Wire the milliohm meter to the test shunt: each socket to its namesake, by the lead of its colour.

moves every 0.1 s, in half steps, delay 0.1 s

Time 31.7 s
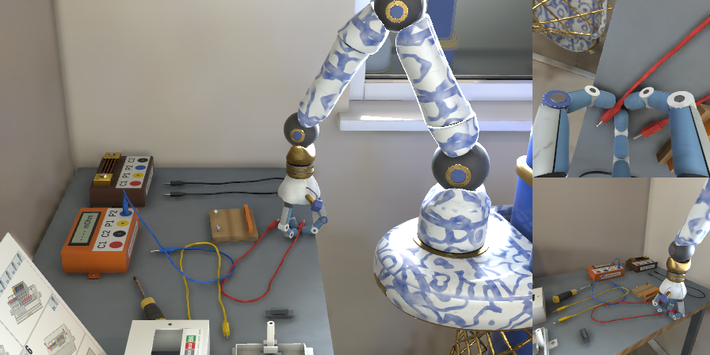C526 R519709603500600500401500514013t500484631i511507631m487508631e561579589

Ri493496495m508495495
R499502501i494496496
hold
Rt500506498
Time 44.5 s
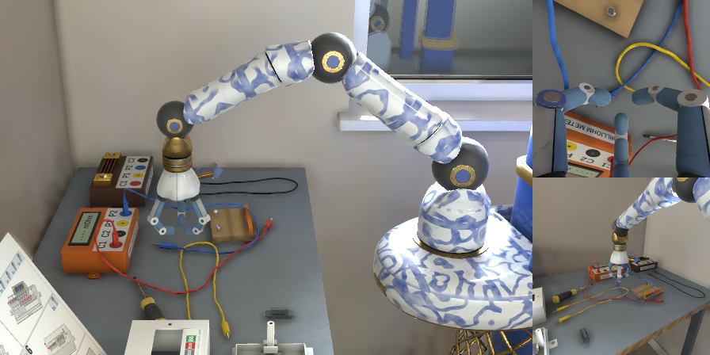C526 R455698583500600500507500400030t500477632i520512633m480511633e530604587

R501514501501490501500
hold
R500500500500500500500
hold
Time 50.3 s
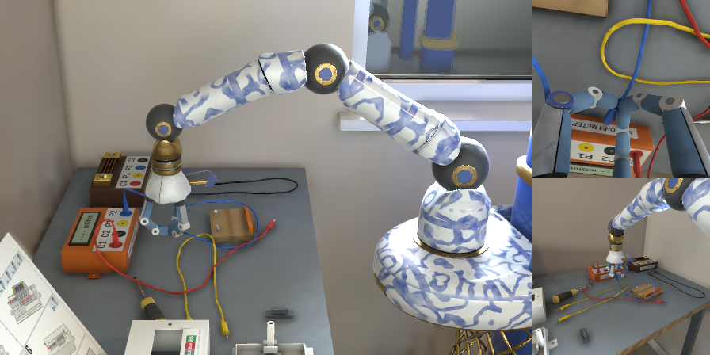C526 R450695581500600500470500405003t500486632i503503631m492507631e527607582

R507418407499552501500t500512493i488492489m512491491
R510440387497556506500t500513492i486491487m513490489
R513456381496560513500t500514491i486490486m514489488
R516460398493564518500i485490486
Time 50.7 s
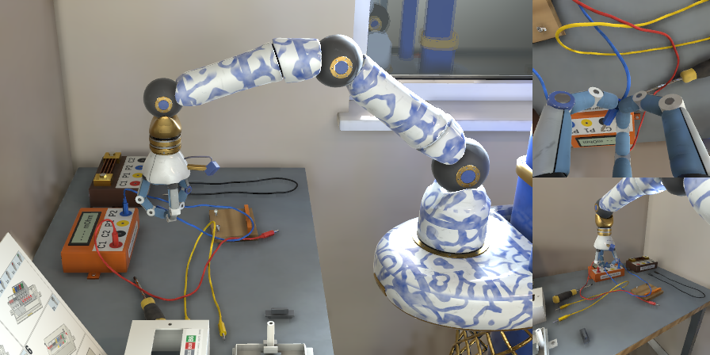C526 R452678563497600500438498421002t500487632i503503631m493507631e532600573

R515460431490568524500
R510468493488572524500
R503478548486576523500
R500486578483576523500
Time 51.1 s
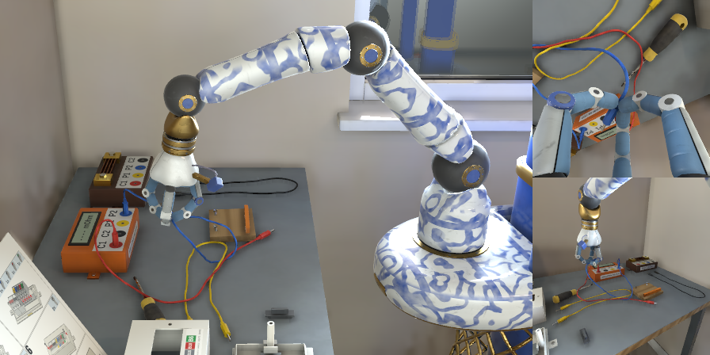C526 R454670549482598499410483460002t500487632i503503631m493507631e543591565

R500488581483572523500
R501490579483572526500
R500492578482572527500
R500490578479570527500
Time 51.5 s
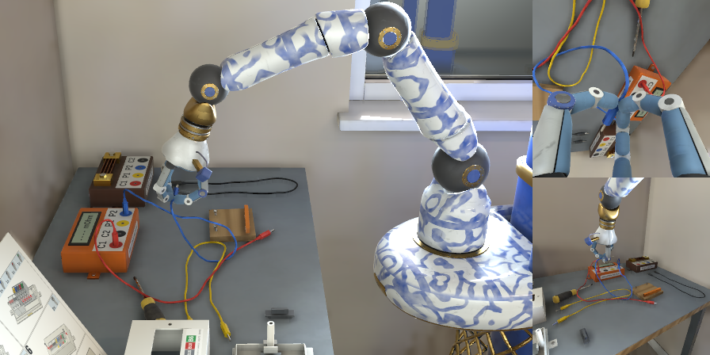C526 R453668566465594502407465514002t500487632i503503631m493507631e552584568

R498490579476570530500
R497492581476568533500
R497494581475566534500
R494496581474564536500
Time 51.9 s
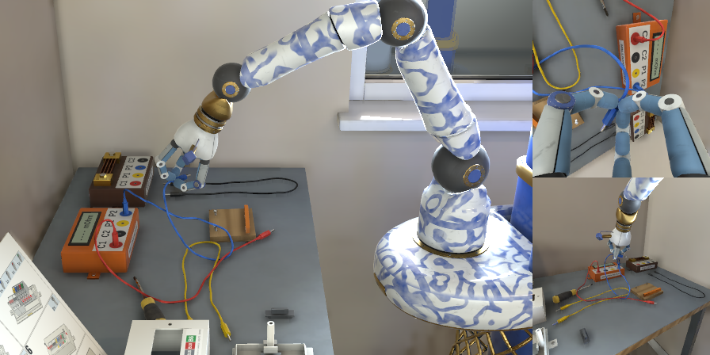C526 R452666582448585509436455562002t500487632i503503631m493507631e559580569

R491498584472562537500
R488500586472560540500
R486500592472560543500
R483502595471556547500
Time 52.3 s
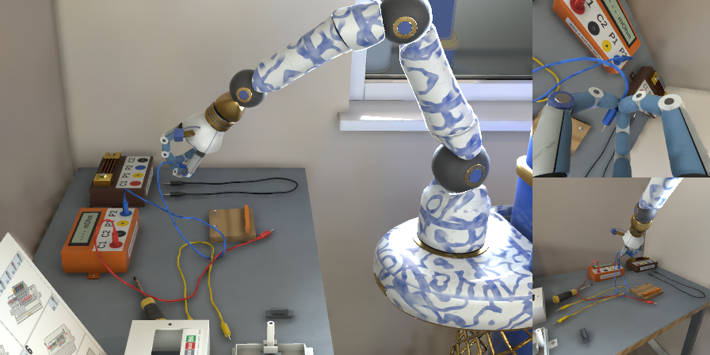C526 R450665600434572520483460590002t500487632i503503631m493507631e560579570

R477506601472554551500
R475510609474550553500
R472510615478542554500m514489487e447532554
R472510618494522547500e447538569
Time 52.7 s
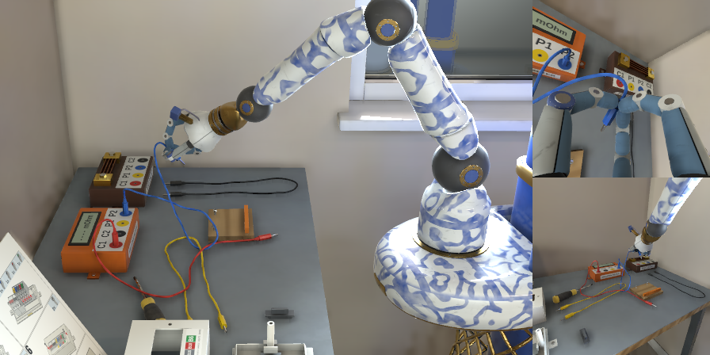C526 R445665621423552536531482593002t500487632i503503631m493507631e553582576

R469512612508500538500e450544583
R470512602512482528500
R470514588510468524500
R463522581509458523500
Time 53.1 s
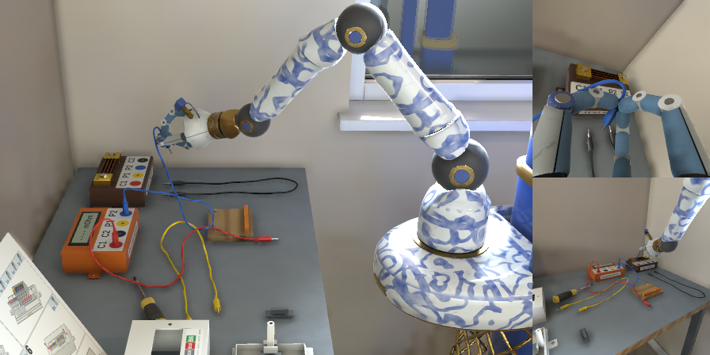C526 R439667645413529540539493592002t500487632i503503631m493507631e543591592

R452534576506456523500
R443546556503460517500
R440552531502468510500
R449544512501480504500
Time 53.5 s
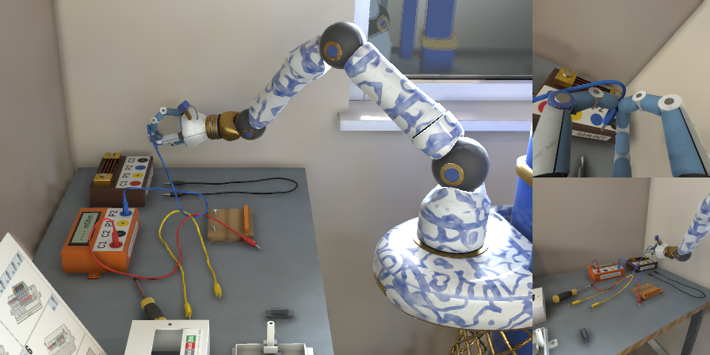C526 R429672659402514515514493599002t500487632i503503631m493507631e538607616

R462532505
R480516500
Rt500510493i489492490m510492491
R500500500501500501500t500510494i490493491m510492492
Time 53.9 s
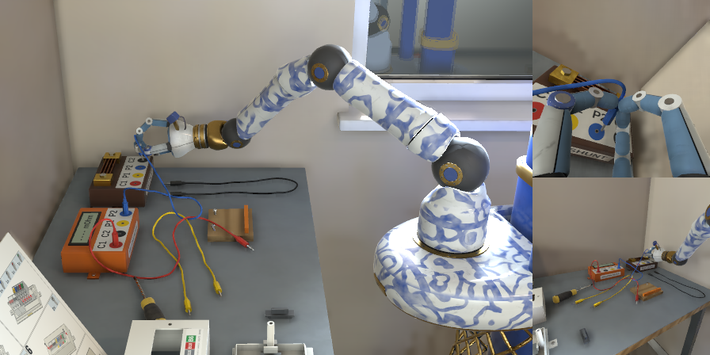C526 R421679660401513506505493600002t500487632i503503631m493507631e533619621

hold
hold
R499510499
R499518496
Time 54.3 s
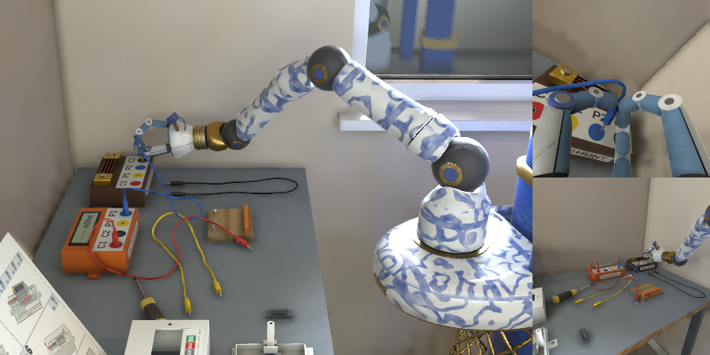C526 R421679660401512506505492600002t500487633i503503632m493507631e533619621

R494520497e489514494
R493514502
R493512502
R496510504
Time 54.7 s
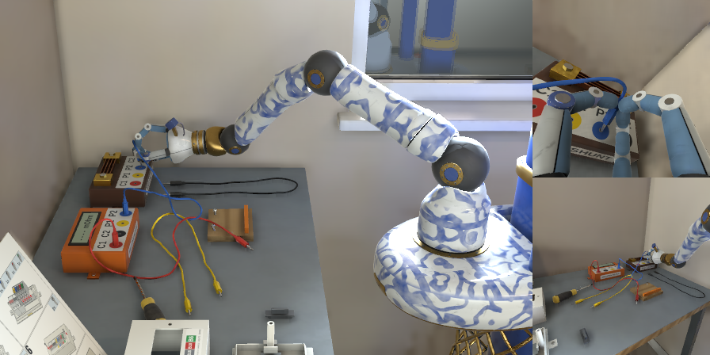C526 R420683660401512506505492600002t500487633i503503632m493507631e531622621

R499508501
R500508500
hold
hold
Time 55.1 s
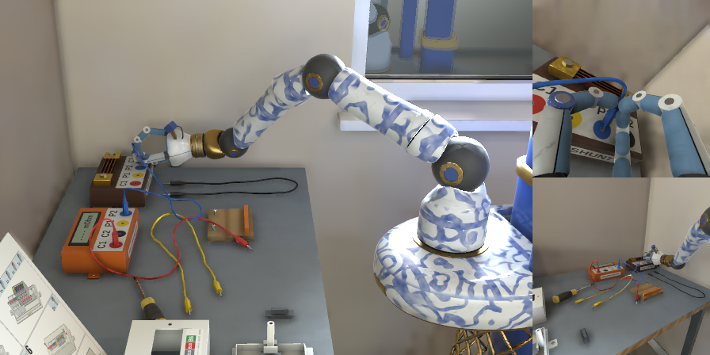C526 R419685660401512506505492600002t500487633i503503632m493507631e531624621

hold
hold
hold
hold
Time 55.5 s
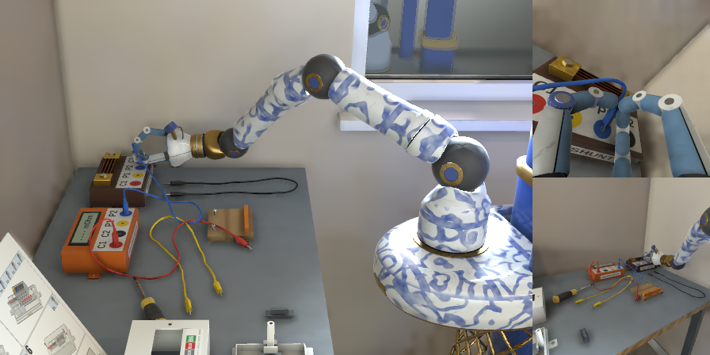C526 R419685660401512506505492600002t500487633i503503632m493507631e531624621

hold
R500502500e517500522
Re533504546
R503502503t500511493i488492490e540508556
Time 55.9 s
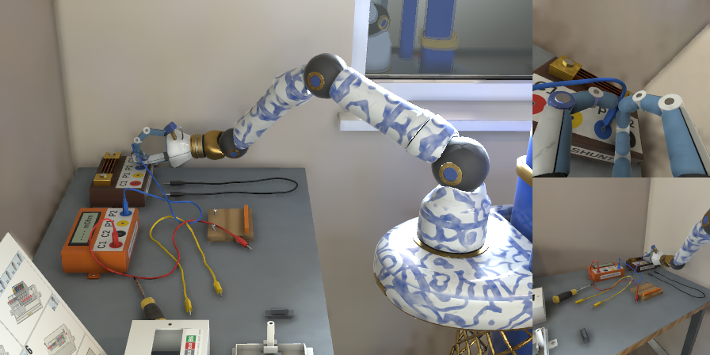C526 R419685660401512506505492600002t500487633i503503632m493507631e532624623

Rt500512492i487491488m512490490e542514557
Rt500514491i485490486m514489488e543520556
Rt500514490i485490485m514489487e542528555
R501502501500500500500e543534553
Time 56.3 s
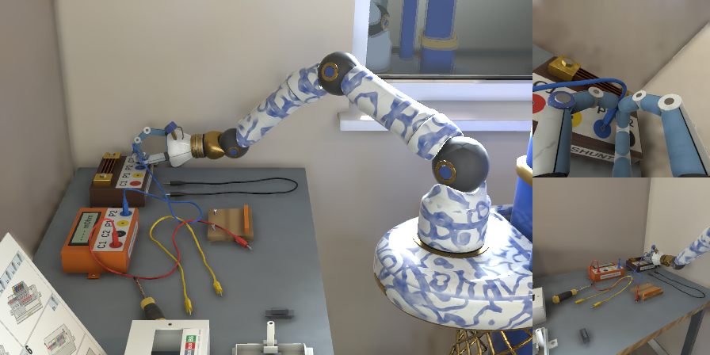C526 R419685660401512506505492600002t500487633i503503632m493506631e540626634

Ri484490485e546540553
Re542546549
R500502503e540548542
R501502504499500499500e534550536
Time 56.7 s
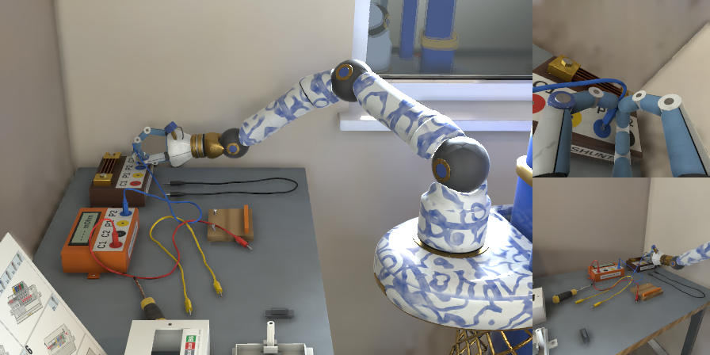C526 R419685660401512507506492600002t500487633i503503632m493506631e548634644

R503500506496500487500e527518521
R506500506494500475500
R506500506492500468500
R507502504492500465500t500511493i488492489m511491491
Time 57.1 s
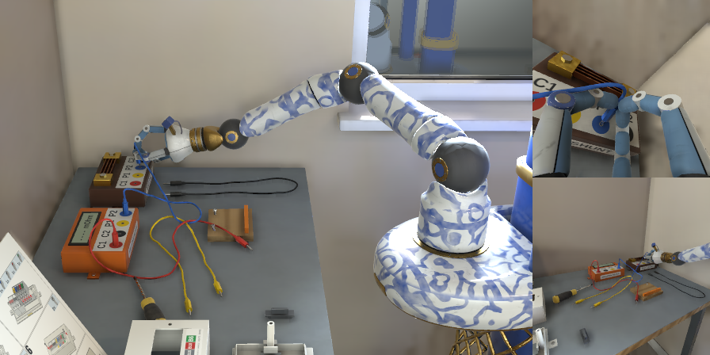C526 R420685661403524506505494600001t500487633i503503632m493506631e553637648

R507504504492502465500t500510494i490493491m509493492
R507506504492502465500m510492492
R506510503492502465500t500512493i489492490m511492491
R503512503494502466500t500512492i488492489m512491490
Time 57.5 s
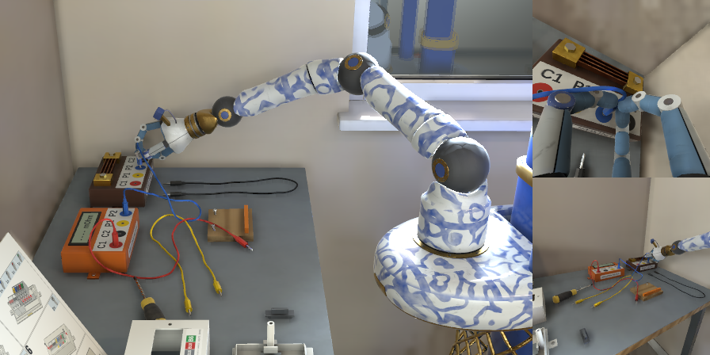C526 R421686662412547505505499600002t500486633i503503632m493506632e552630645

R501516501497502477500t500513491i488491488
R500524500t500514491i487491487m513491489
R500532500t500514490m514491488
R496538501t500515490i486490486m514490488
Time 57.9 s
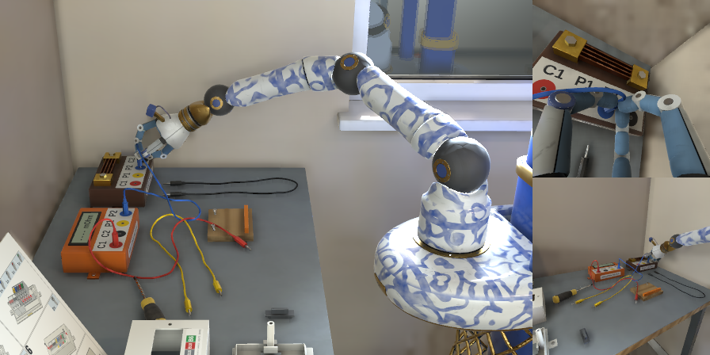C526 R421687662418557505506500600002t500487634i503503632m493506632e549629643

R500540497i485490485m515490487
R506542494t500515490m515489487
R507540498
R509534506t500515490
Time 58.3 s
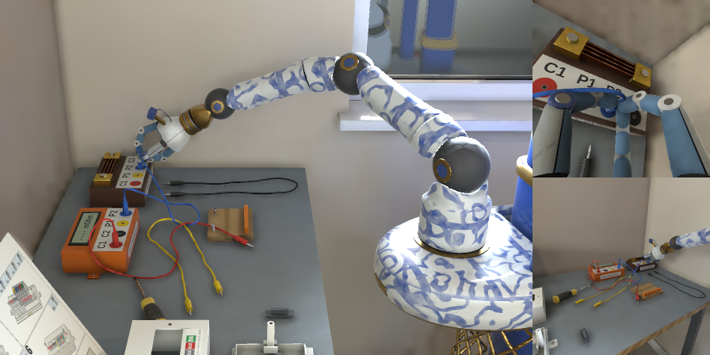C526 R421688661418556505507500600002t500487633i503503632m493506631e549629643

R506536511
R502536513
R500532508i484490485
R500526503
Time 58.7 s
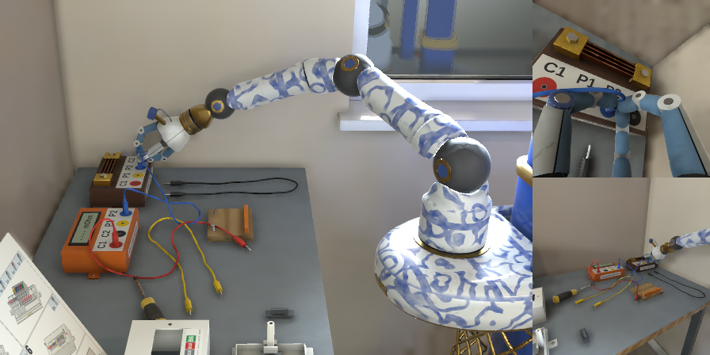C526 R421688661418557505506501600001t500486633i503502632m493506631e549630643

R500518503
R500510503
R501508504
hold
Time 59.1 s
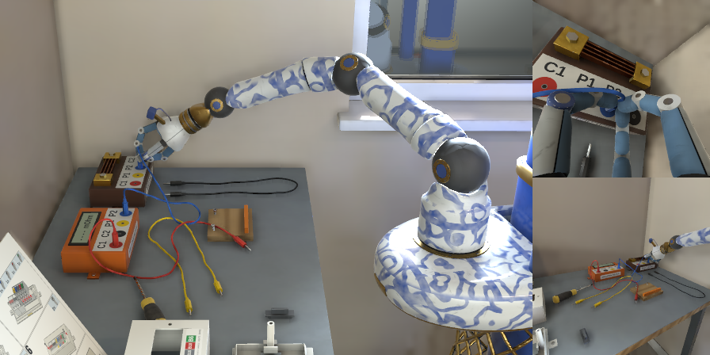C526 R422688661419558505506501600001t500486633i503502632m493506631e549629643

hold
Rt500515490i486491486m513491488
R500506503t500507494i496497493m505495494
R500504503t500498498i508504499m495501499
R500502503t500494500i514507501m490504501
R501498501t500494500i515508502
R499496499i510505502
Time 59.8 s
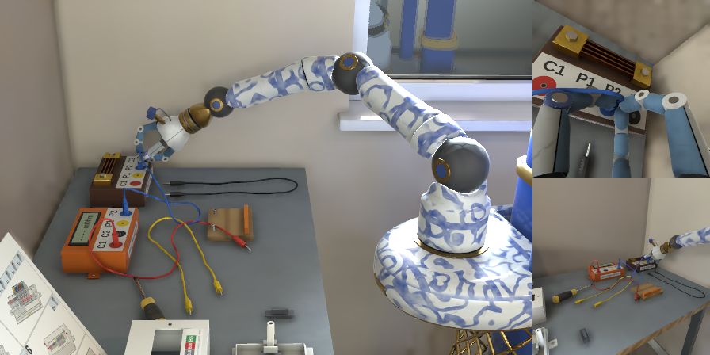C526 R422688662419558505506500600010t500484632i509505631m490506631e549629643

R497496497i503502501
hold
R500498500i499500500
hold
